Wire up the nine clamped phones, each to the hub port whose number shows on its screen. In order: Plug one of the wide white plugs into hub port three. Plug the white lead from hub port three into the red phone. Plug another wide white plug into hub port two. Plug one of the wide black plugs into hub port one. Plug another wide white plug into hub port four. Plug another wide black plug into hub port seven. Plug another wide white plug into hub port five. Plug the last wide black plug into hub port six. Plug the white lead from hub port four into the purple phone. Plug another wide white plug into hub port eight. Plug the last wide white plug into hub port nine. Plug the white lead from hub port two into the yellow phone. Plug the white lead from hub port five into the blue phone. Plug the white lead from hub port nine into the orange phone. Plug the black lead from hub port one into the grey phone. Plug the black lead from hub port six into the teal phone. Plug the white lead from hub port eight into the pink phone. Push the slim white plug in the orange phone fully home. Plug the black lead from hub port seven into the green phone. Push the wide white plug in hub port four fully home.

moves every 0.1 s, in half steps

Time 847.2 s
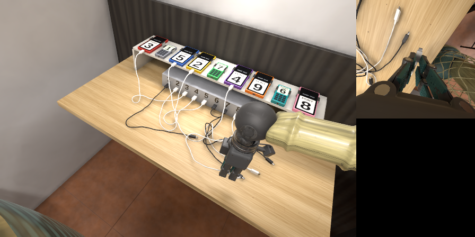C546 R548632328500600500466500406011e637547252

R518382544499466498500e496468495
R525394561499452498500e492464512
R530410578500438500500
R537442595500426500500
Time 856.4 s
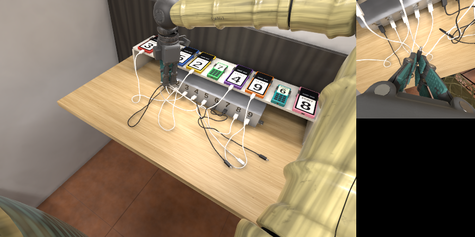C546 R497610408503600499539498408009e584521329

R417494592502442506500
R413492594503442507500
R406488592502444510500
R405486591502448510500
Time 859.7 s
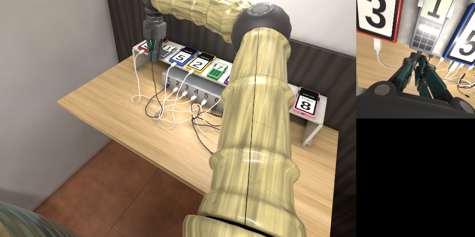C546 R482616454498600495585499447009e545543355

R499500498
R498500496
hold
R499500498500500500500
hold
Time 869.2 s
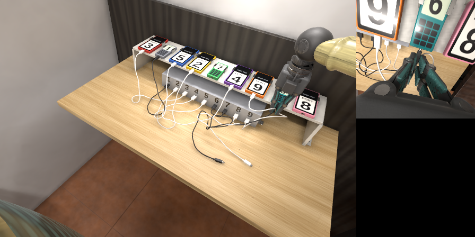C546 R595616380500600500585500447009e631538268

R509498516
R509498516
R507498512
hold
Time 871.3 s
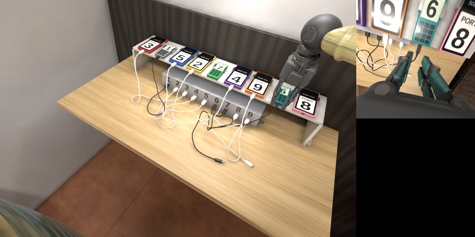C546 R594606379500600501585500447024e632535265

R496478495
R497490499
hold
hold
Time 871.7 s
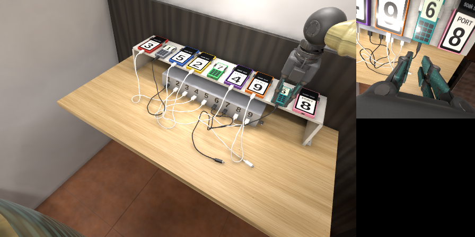C546 R594603379500600501584500447024e632534265

hold
hold
hold
hold
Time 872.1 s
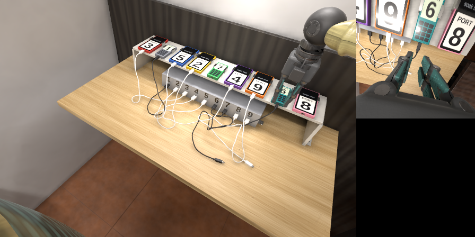C546 R594603379500600501584500446024e632534265

hold
R492502490500514500516
R483504479500530500500
R473508466500552500500
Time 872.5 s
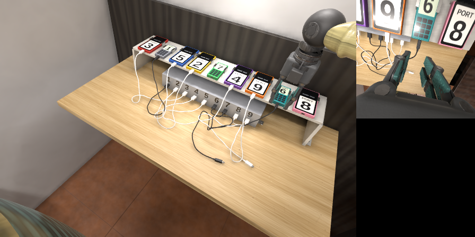C546 R592604377500600501578500438040e632535263

R465512456500570500500
R458516450498580501500
R456516446498584501500e509514475
R456522446498584501500
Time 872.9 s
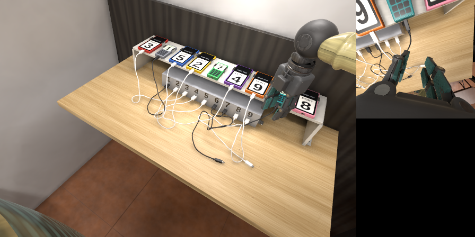C546 R584607366501600500532500405040e634536258

R456530446500584500500
R457550448500584500500
R457568448499584503500
R461588451499578503500
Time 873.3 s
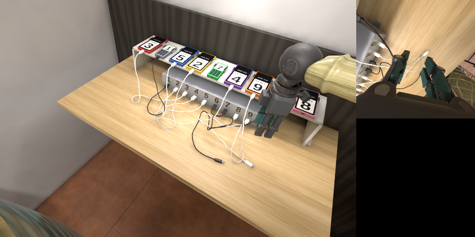C546 R575618355501600500470500405040e635540253

R465594458500568500500
R474582468500552500500
R483558479501534502500e503522501
R488534487501520502500e501514502
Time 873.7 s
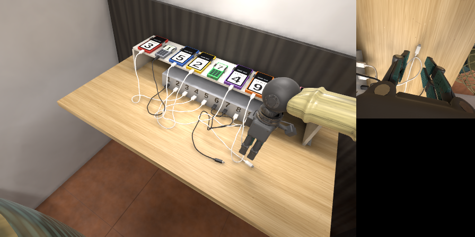C546 R569635348500600500435500424040e636545254

R493516494500510500500e500508504
R497504497500504500500
hold
hold
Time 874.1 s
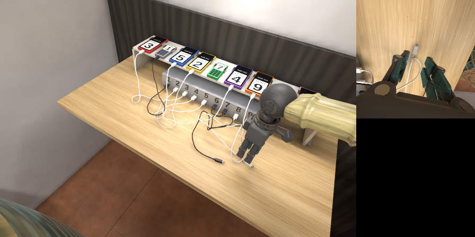C546 R568638347500600500432500427040e636546254

hold
hold
R502520504500500500482
R504542505
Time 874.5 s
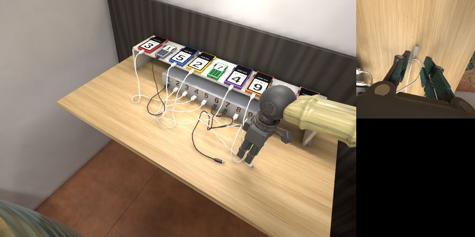C546 R569641347500600500432500427026e636546254

R504548505
R503544503
R501538502
R500530500
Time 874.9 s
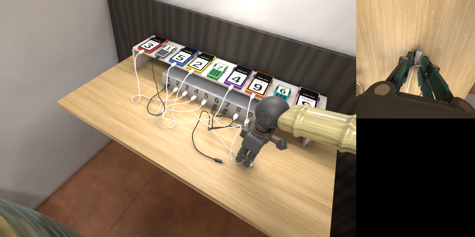C546 R569650348500600500432500427022e636547258

R497518499
hold
R499508498498498501490
R499508498498498501490
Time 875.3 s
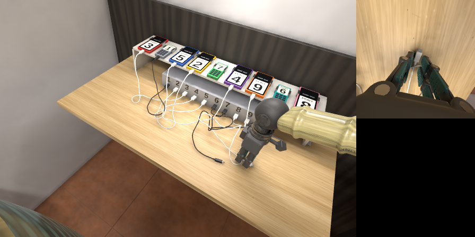C546 R570650348500600501432500427018e636548258

R499508498497500499490
R497506497497500499493
R497506497497498499494
R498506496498498501494
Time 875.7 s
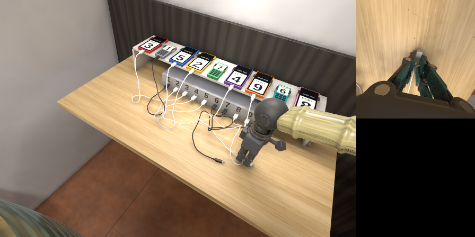C546 R570650348500600501432501427011e636548258

hold
hold
R497506497496500500500
hold
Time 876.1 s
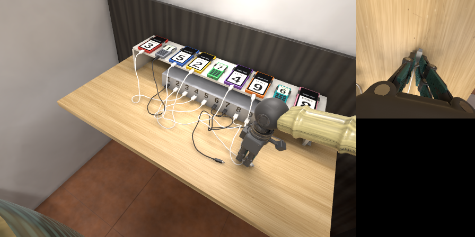C546 R570650348500600501432501427011e636548258

hold
hold
hold
R498488496
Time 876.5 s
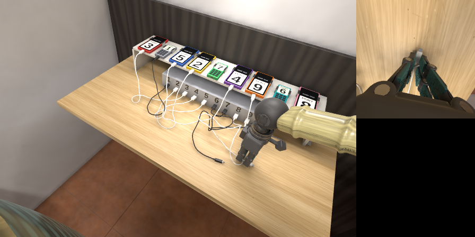C546 R570650348500600501432500427011e636547258

R498466496498496501500
R506432500500488500500
R516406502499476498500
R526392505499464498500
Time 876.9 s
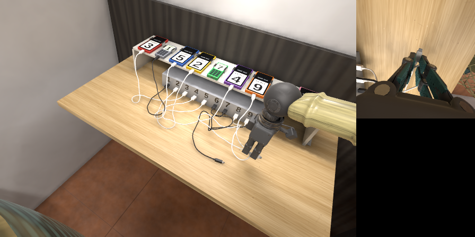C546 R572635348500600500442500419011e636545253

R535388505500452500500
R544392506498442501500e506502461
R548402506497432499500
R553428508499426498500
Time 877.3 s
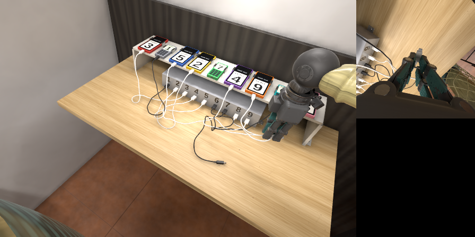C546 R582613349500600500483500401011e637545244

R556454510499422498500
R558480509499420498500
R558496511500420500500
R556504510500420500500
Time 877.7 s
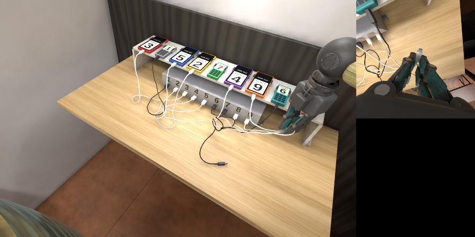C546 R594610351499600499542500409011e638547240

R556506510501420497500
R557510513501424497500
R556516520500432500500
R544520528500456500500
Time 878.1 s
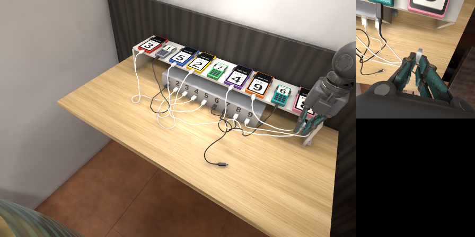C546 R607613355499600499582500442011e638548239

R529522529501480497500
R515516520
R505508511502498499500
hold
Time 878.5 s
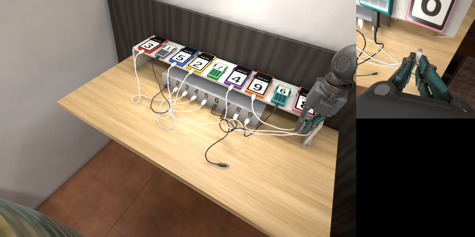C546 R610616359500600500585500447011e638547243

R498498501500500500500
R498498501
hold
hold
hold
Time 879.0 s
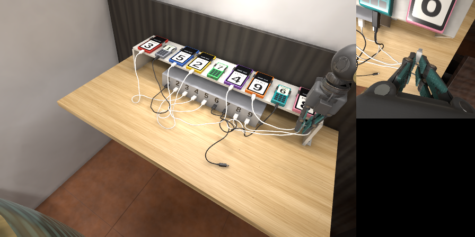C546 R610616359500600500584500446011e638547243

R506498515492500506500
R510496530484500509500
R512496540482500509500
R513496538486500508500
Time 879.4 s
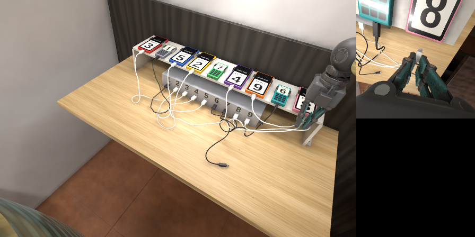C546 R612616365494599491585500447011e636542252

R514496529492500506500
R512498523
R505498513
hold
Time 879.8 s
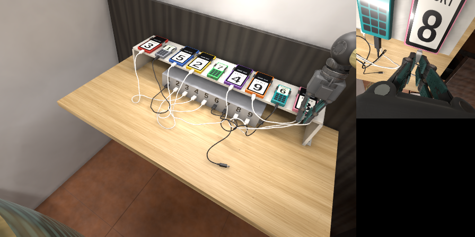C546 R614615369491599486584500446011e634540259

hold
hold
R506498510
R509498516
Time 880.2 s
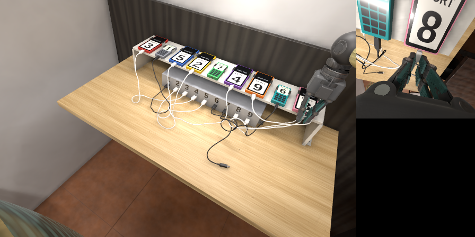C546 R615615369491599486585500447011e634539260

R509498516
hold
hold
hold
R502498504
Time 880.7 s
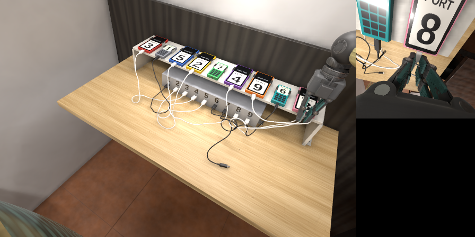C546 R615615370491598485584500447011e634539261

R497498499
R497498497
hold
hold
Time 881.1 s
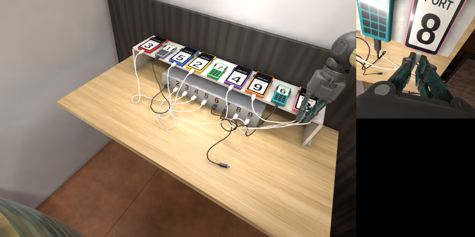C546 R615615370492599487584500446011e634539259

R497498499500500500510
hold
hold
hold
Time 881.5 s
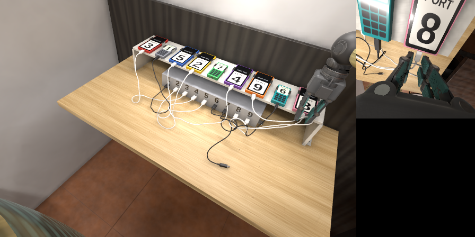C546 R615615370492599487584500446021e634539259

R497490499
R497474497
R489456500
R478444505
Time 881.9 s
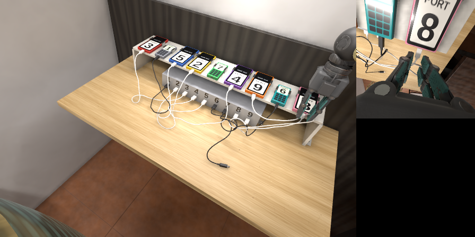C546 R614611369492599487584500446021e634538259

R474444506
R478458505
R486472502
hold
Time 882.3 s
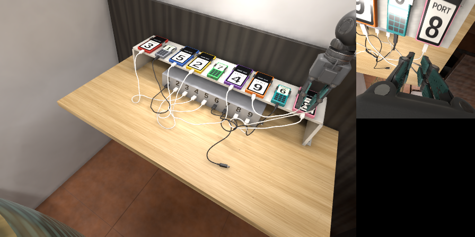C546 R609602371492599488584500446020e633535260

hold
hold
R479500506501498497506
R455502516503498497500e494498522
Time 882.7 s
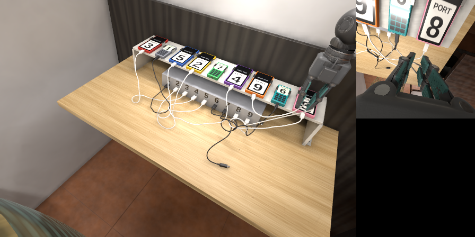C546 R608601371492599488585500447023e633534260

R431504526505500496500
R415506530507500495500
R410506533508500494500
R410508533508500494500
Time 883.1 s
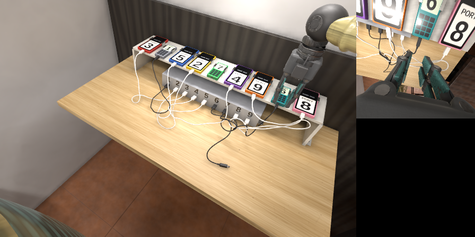C546 R591603378496600493585499447027e630531268

R411508532509500496500
R417506530509500496500
R434504523507500497500
R455502516506500498500
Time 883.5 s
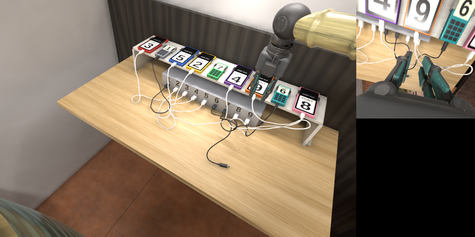C546 R574604384500600498585499447027e625527278

R479502506
R494500502
hold
hold
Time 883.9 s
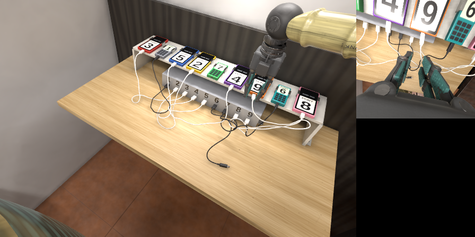C546 R572605385500600500585500447027e624526279

R506514498500488500500
R513528495500476500500
R516538498500474500500
R516540502500478500500
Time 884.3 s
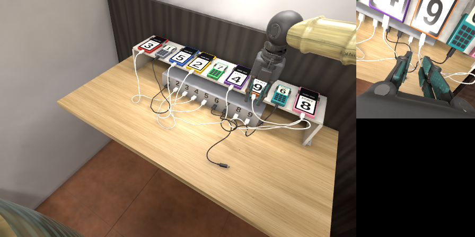C546 R574610385500600500591500459027e625529279

R510536509500486500500
R505532511
R501522508
R502512504
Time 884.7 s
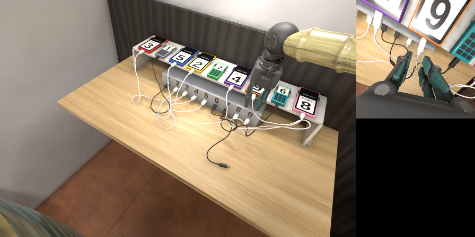C546 R576617387500600499593500464027e625531281

R501504502
hold
R498500501
R498500501500500500472
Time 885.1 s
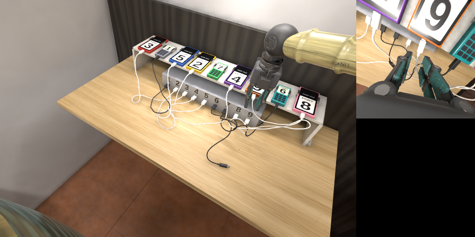C546 R576618387500600500593500464027e625531281

hold
hold
hold
hold
hold
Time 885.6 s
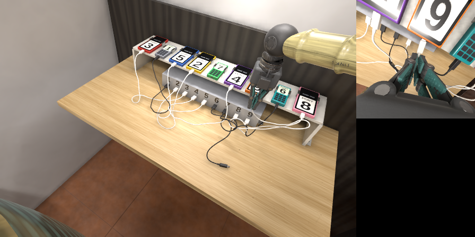C546 R576618387500600500593500464003e625531281

R496498502500508500500
R493498503500514500500
R491498504500518500500
R492498506502520499500
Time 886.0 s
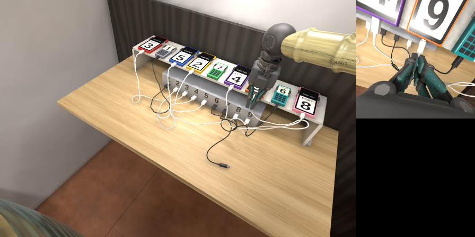C546 R575618388500600499589500454004e625531282

R492498507502518499500
R496498510500514500500
R504498516500510500500
R510500520502504499500
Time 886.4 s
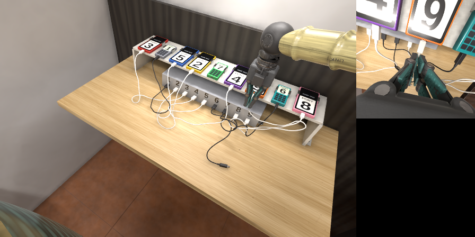C546 R574617389499600498584500446004e623530284

hold
R511500515
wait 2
R508500510
R504500505
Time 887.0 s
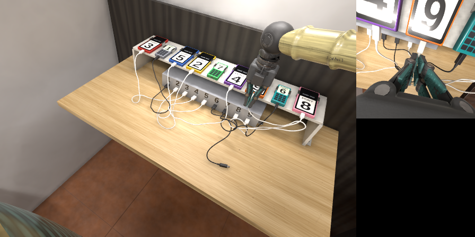C546 R574617389499600498585500447003e623530285

R503500501
R498500496
hold
hold
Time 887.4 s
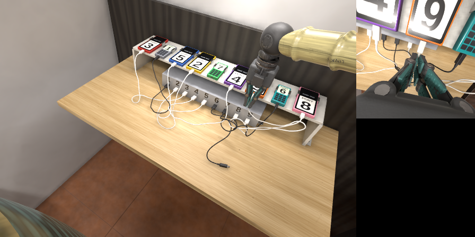C546 R574617389500600500585500447003e624530284

R498500496500500500522
hold
hold
hold
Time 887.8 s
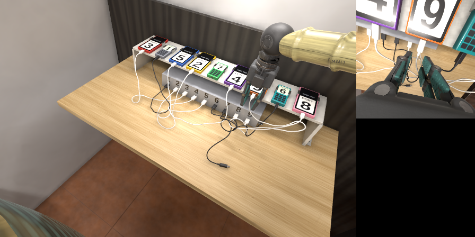C546 R574618388500600500584500446028e624530283

R498496501
R496482495
R489468485500504500512
R473466459500522500500
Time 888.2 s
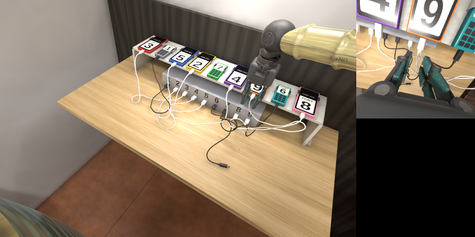C546 R573614387500600500584500445028e624529282

R457472433500544500500e514494460
R445488414500562500500e518498454
R442504405500574500500e515500457
R439518404498578501500e515504462
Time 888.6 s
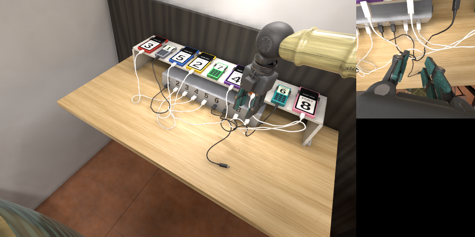C546 R562611370500600501554500416040e627528272

R439530404498578501500
R444546411498572501500
R450564419498566501500
R457578433498554501500
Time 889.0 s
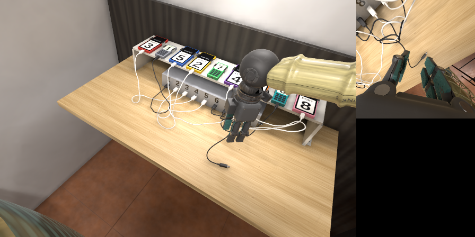C546 R550621351501600500502500400040e630530268

R466580449499542503500
R477566464499530503500
R486548476500518500500
R491528489500510500500
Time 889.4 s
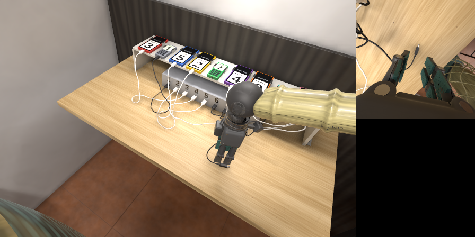C546 R545635342500600500479500402040e630534270

R495516493
hold
R499500498500500500500
R498498501
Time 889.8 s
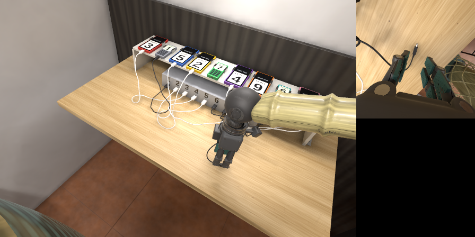C546 R545638341500600500477500403040e630534271

hold
hold
hold
R500520504500500500480
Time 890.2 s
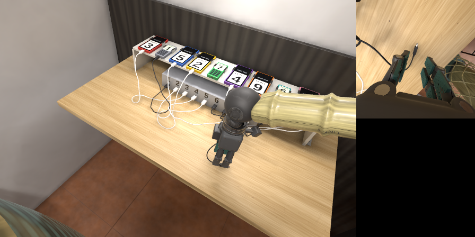C546 R544638342500600500477500403040e630534271

R499542509e498518520
R499550509
R500544506
R499536503
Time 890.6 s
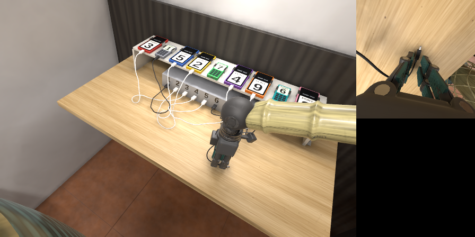C546 R545648343500600500477500403020e629537276

R498528501
R500516500
hold
hold
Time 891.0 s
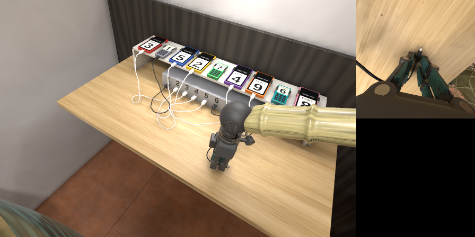C546 R545651343500600500477500403020e629539277

R497502499500500500490
R497502499500500500490
R497502499500500500490
R500502500500500500490
